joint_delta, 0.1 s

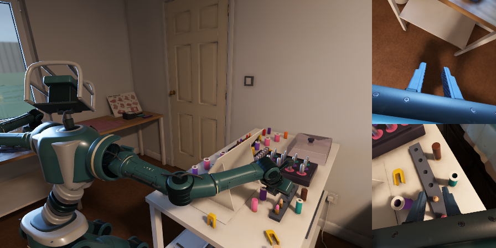R joints 130 99 -119 54 -86 59 -24, 354 -814 85, 58 -26 -77, -40 -91 0, 33. L joints 83 132 -74 121 70 -92 -100, 145 649 139, -2 50 -86, 100 4 0, 33. Torso joints 254. Base. Camera -435 -835 603, 83 48 -30, 49 -87 -3

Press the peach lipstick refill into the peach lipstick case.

R545511460509486496503500 B500500500
